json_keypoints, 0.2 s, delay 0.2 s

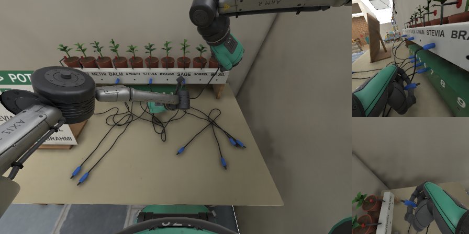R 565 -161 284, 66 -1 -75, -34 -90 -28, 2, tips 17 34 106, 18 57 108, 7 45 63, -10 43 56, -22 42 50. L 589 105 34, 48 17 -86, -2 -98 -20, 2, tips 17 -34 106, 18 -57 108, 7 -46 63, -10 -43 55, -22 -42 50. Base. Head 0 43. Camera 137 0 489, 64 0 -77, 0 -100 0
{"right": {"points": [485.6, -159.8, 374.5, 568.3, -151.4, 287.3, 561.0, -171.0, 281.2], "thumb": [17.4, 34.1, 106.0], "index": [18.5, 57.0, 107.7], "middle": [6.7, 44.8, 62.7], "ring": [-10.1, 42.9, 55.9], "little": [-21.9, 41.8, 50.5]}, "left": {"points": [531.7, 84.2, 137.4, 588.9, 94.0, 31.8, 589.4, 115.2, 36.3], "thumb": [17.2, -34.4, 105.8], "index": [18.4, -56.8, 108.5], "middle": [6.6, -45.5, 62.6], "ring": [-9.8, -42.8, 55.5], "little": [-21.8, -42.4, 50.3]}, "base": [0.0, 0.0, 0.000], "head": [0.001, 0.750]}

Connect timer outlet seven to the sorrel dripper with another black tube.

{"right": {"points": [484.6, -158.8, 374.7, 566.1, -151.2, 286.4, 559.5, -169.3, 281.0], "thumb": [18.7, 44.9, 101.0], "index": [20.4, 46.1, 101.8], "middle": [6.7, 44.9, 62.7], "ring": [-10.1, 42.4, 56.0], "little": [-21.5, 42.0, 51.2]}, "left": {"points": [532.8, 90.0, 128.1, 590.6, 101.8, 23.2, 590.9, 121.3, 27.4], "thumb": [19.2, -45.6, 100.8], "index": [21.4, -44.6, 101.4], "middle": [6.6, -45.5, 61.6], "ring": [-10.8, -43.7, 54.5], "little": [-21.4, -42.5, 50.2]}, "base": [0.1, 0.0, 0.000]}
